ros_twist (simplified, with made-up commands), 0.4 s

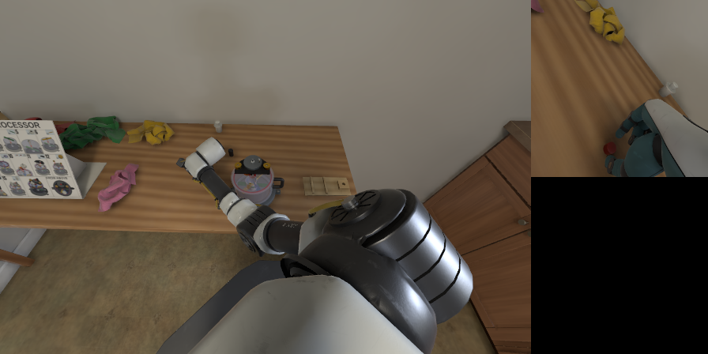R 606 -258 28, 0 0 -100, 95 -30 0, 16, tips 15 25 124, 15 69 126, 7 44 74, -10 40 66, -21 39 59. Base. Head -43 53. Camera 46 -54 690, 44 -41 -80, -68 -73 0

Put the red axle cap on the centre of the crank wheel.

twist: {linear: {x: -0.002, y: 0.001, z: -0.030}, angular: {x: 0.00, y: 0.00, z: 0.02}}
gripper: {position: 0.016}
thumb: {thumb_x: 0.000, thumb_y: 0.000, thumb_z: 0.000}
index: {index_x: 0.000, index_y: 0.000, index_z: 0.000}
middle: {middle_x: 0.000, middle_y: 0.000, middle_z: 0.000}
ring: {ring_x: 0.000, ring_y: 0.000, ring_z: 0.000}
little: {little_x: 0.000, little_y: 0.000, little_z: 0.000}
cmd_vel: {linear: {x: 0.000, y: 0.000}, angular: {z: 0.000}}
head: {pan: 0.00, tilt: 0.00}
